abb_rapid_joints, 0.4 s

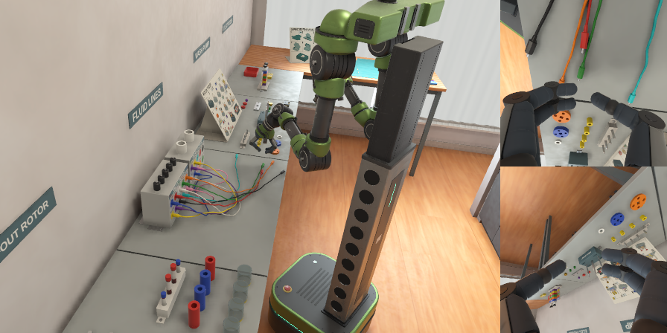R joints 16 -16 141 -30 -97 -95, 398 -339 1087, 47 6 -88, 17 97 16, 47, tips 0 -33 130, 12 32 131, -12 31 130. L joints -32 -5 107 -34 -80 -112, 448 61 934, 6 -9 -99, 82 57 0, 18, tips 0 18 130, 12 -17 131, -12 -17 131. Torso joints 758. Base. Camera -547 1418 1895, 52 -67 -53, -76 -65 7
T_ROB_R: MoveAbsJ [15.5,-16.3,141.4,-29.7,-96.8,-95.2], vmax, fine, tool0;
T_ROB_R: g_MoveTo 46.9;
T_ROB_R: Set_thumb [0.0,-32.5,129.6];
T_ROB_R: Set_index [11.5,31.5,130.8];
T_ROB_R: Set_middle [-11.5,31.4,130.4];
T_ROB_L: MoveAbsJ [-31.5,-5.4,107.1,-34.5,-80.0,-111.7], vmax, fine, tool0;
T_ROB_L: g_MoveTo 18.1;
T_ROB_L: Set_thumb [0.0,18.3,129.9];
T_ROB_L: Set_index [11.5,-16.8,130.5];
T_ROB_L: Set_middle [-11.5,-17.1,130.8];
Set_torso [758.4];
Set_base [0.0,0.0,0.0];

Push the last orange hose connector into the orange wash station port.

T_ROB_R: g_MoveTo 47.4;
T_ROB_R: Set_thumb [0.0,-33.3,129.4];
T_ROB_R: Set_index [11.5,31.6,130.7];
T_ROB_R: Set_middle [-11.5,31.5,130.3];
T_ROB_L: MoveAbsJ [-39.8,-5.7,100.8,-33.3,-69.3,-114.0], vmax, fine, tool0;
T_ROB_L: g_MoveTo 18.5;
T_ROB_L: Set_thumb [0.0,18.2,130.0];
T_ROB_L: Set_index [11.5,-16.7,131.0];
T_ROB_L: Set_middle [-11.5,-16.9,130.8];
